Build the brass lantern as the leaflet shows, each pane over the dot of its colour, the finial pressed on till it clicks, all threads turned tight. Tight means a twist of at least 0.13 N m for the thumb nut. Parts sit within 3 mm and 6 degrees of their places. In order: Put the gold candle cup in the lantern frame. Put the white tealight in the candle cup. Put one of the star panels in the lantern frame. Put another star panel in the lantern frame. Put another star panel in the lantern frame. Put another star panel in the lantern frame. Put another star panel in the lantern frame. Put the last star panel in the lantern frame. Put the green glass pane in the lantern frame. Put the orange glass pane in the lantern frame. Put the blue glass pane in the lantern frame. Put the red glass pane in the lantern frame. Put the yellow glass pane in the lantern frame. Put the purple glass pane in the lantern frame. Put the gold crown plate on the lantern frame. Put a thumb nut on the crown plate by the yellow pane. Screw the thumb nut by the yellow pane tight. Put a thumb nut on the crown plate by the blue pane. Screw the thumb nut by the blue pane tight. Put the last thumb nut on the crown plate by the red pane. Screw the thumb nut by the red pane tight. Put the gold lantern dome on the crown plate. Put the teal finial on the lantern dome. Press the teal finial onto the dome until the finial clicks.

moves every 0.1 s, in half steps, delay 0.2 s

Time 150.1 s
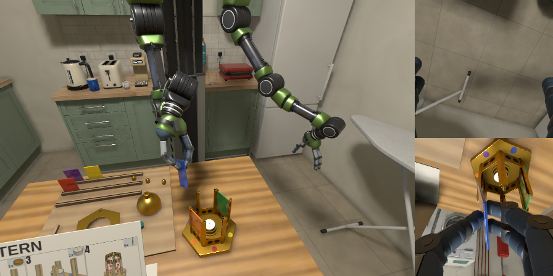C533 R484595361520592468570509570000t500493645i512508646m488507646e455593454 L630661451500600500455500589126t500575645i512426647m488426647e581577494

R580500488543378535500
R572514492531390523500
R554536495516414512500
R534542499506444504500
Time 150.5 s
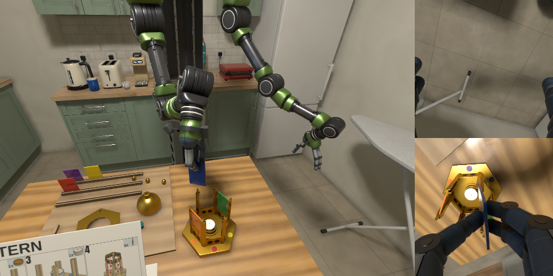C533 R496595359504600503514496599000t500493645i512508646m488507646e463583440 L630661451500600500455500589126t500575645i512426647m488426647e581577494

hold
R504516502
hold
hold
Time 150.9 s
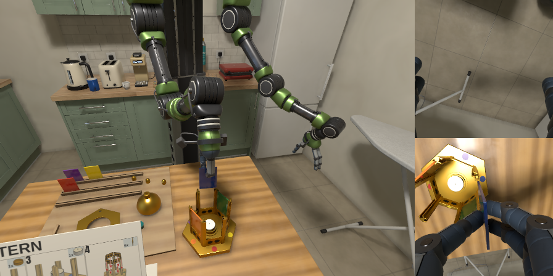C533 R502601359499600509482491598000t500493645i512508646m488507646e464583440 L630661451500600500455500589126t500575645i512426647m488426647e581577494

Rt500514493i500488494
hold
hold
hold
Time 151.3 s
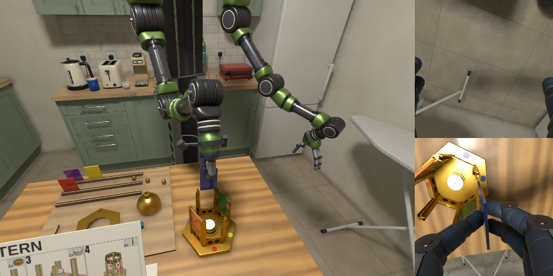C533 R502601359499600509482491598000t500493645i512508646m488507646e464583440 L630661451500600500455500589126t500575645i512426647m488426647e581577494

R496496502
hold
hold
R498498500500498500500
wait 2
R494502500502498500500
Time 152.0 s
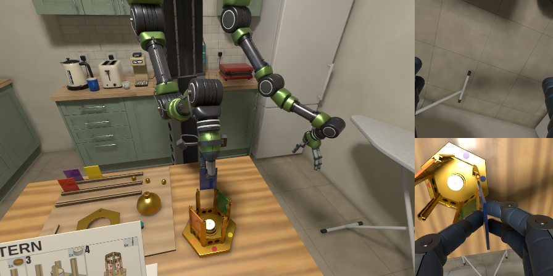C533 R502601359499600509481491598000t500493645i512508646m488507646e463583440 L630661451500600500455500589126t500575645i512426647m488426647e581577494

R492504500506498498500
R492508500
R494510500
R496514502
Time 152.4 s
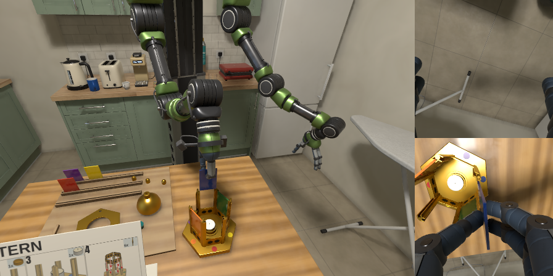C533 R502601358499599510480490598000t500493645i512508646m488507646e463582439 L630661451500600500455500589126t500575645i512426647m488426647e581577494

R498514502
hold
R498504502
hold
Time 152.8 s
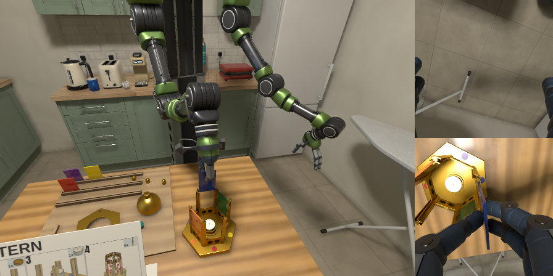C533 R501604358500599511480489597000t500493645i512508646m488507646e463583440 L630661451500600500455500589126t500575645i512426647m488426647e581577494

hold
hold
R498522502
R498548502
R498576502
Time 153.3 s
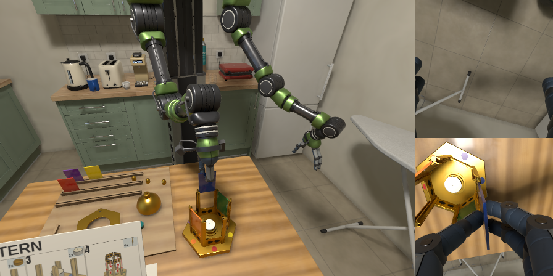C533 R501604358500599511480489597000t500493645i512508646m488507646e462583440 L630661451500600500455500589126t500575645i512426647m488426647e581577494

R498588502
R498588502
R498578502
R498552502
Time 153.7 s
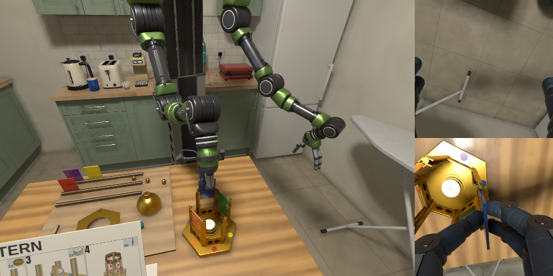C533 R501614358500599511480489597000t500493645i512508646m488507646e461585442 L630661451500600500455500589126t500575645i512426647m488426647e581577494

R498526502
R498508502
hold
hold
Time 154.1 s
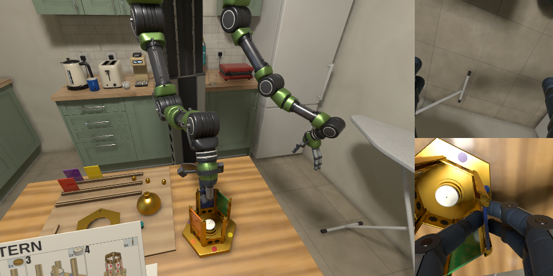C533 R501624358500599511480489597000t500493645i512508646m488507646e460587445 L630661451500600500455500589126t500575645i512426647m488426647e581577494

hold
Rt500507497i500494497m500493497
Rt500499500i500499500m500499500
Rt500498500i500501500m500502500
Rt500498500i500503500m500503500
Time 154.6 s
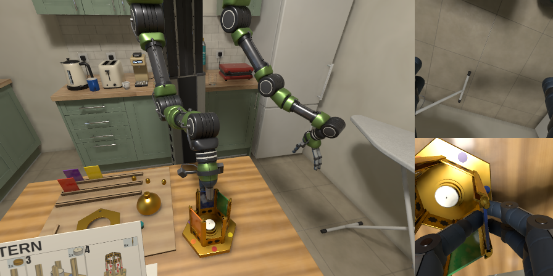C533 R501624358500599511480489597000t500493645i512508646m488507646e460587445 L630661451500600500455500589126t500575645i512426647m488426647e581577494

Rt500497500i500504500m500504500
Rt500494500i500506500m500506500
Rt500494500
hold
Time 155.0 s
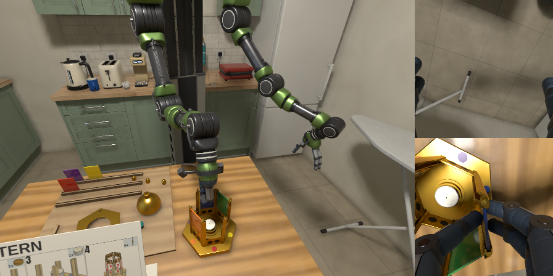C533 R501624358500599511480489597005t500489645i512511646m488511647e460587445 L630661451500600500455500589126t500575645i512426647m488426647e581577494

hold
hold
hold
hold
R498468500
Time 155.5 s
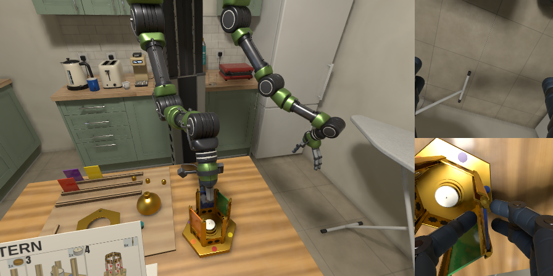C533 R501624358500599511480489597015t500484645i512515646m488515647e460587445 L630661451500600500455500589126t500575645i512426647m488426647e581577494

R494436502498504500500t500499500i500501500m500501500
R474410505498532500500
R446408511496564498500
R422424518488596490500
R409446522478614483500
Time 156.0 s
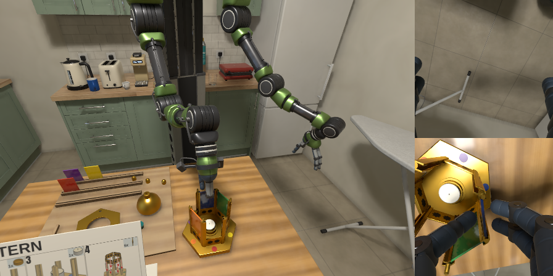C533 R500615358500599510487490599016t500483645i512516646m488516647e460586443 L630661451500600500455500589126t500575645i512426647m488426647e581577494

R403468525465620473500
R403482527455620463500
R403490527449618455500
R405496527449614449500
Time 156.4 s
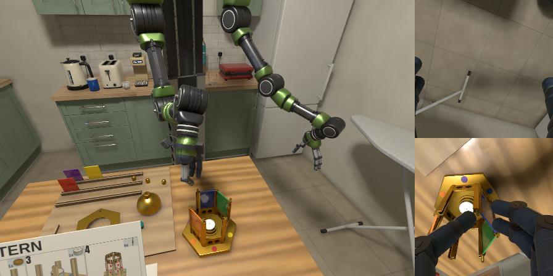C533 R486606361513599494545500589016t500483645i512516646m488516647e454592452 L630661451500600500455500589126t500575645i512426647m488426647e581577494

R405498525450612441500
R407500524456612435500
R403502525462610431500
R401504525470610425500
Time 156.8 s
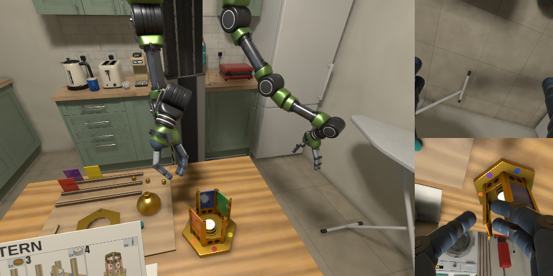C533 R472606364524586455589498545016t500483645i512516646m488516647e445599469 L630660451500600500455500589126t500575645i512426647m488426647e581577494

R399506525478608421500
R399508523484608418500
R399508523490606416500
R397508523494606414500
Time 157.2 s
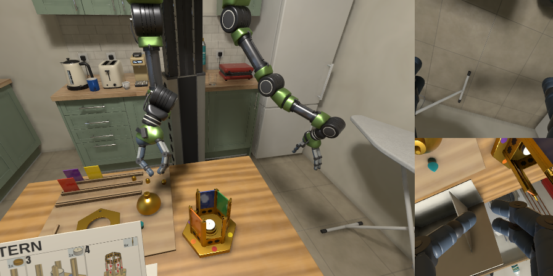C533 R456606367521567429592462492016t500483645i512516646m488516647e440602480 L630660451500600500455500589126t500575645i512426647m488426647e581577494

R397510523496604410500
R397510523498604410500
R397512521496602408500
R397512523496602410500
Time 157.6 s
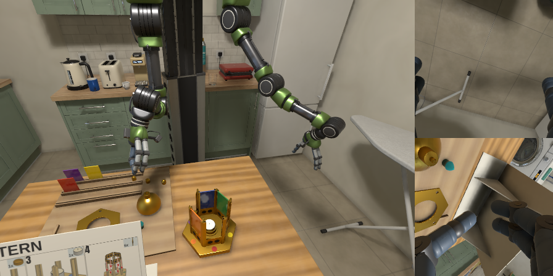C533 R440607370506557418547426452016t500483645i512516646m488516647e438602484 L630660451500600500455500589126t500575645i512426647m488426647e581577494

R397514523494602410500
R399514523492602410500
R399514521492602410500
R399516521492604410500
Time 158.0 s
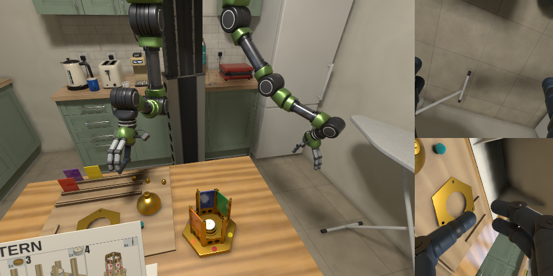C533 R424609373488557419477419447016t500483645i512516646m488516647e436602486 L630660451500600500455500589126t500575645i512426647m488426647e581577494

R398516519494604410500
R400516519496606412500
R400516519500606416500
R402516519506608418500
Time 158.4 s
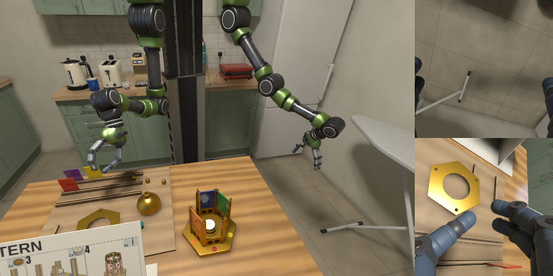C533 R409612375474563426425439475016t500483645i512516646m488516647e436602486 L630660451500600500455500589126t500575645i512426647m488426647e581577494

R404516517516608422500
R406518514526610423500
R408518512536610427500
R412520510544610431500
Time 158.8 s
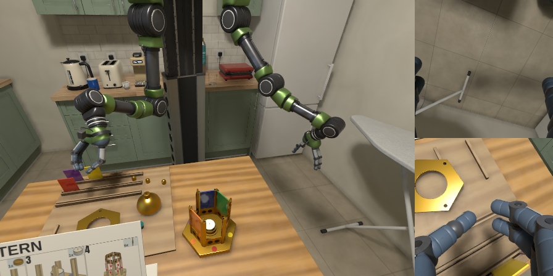C533 R391615379469580449407484533016t500483645i512516646m488516647e431601480 L630660451500600500455500589126t500575645i512426647m488426647e581577494

R414522510550610439500
R418524510553608445500
R426526512543596459500
R440528512529580473500
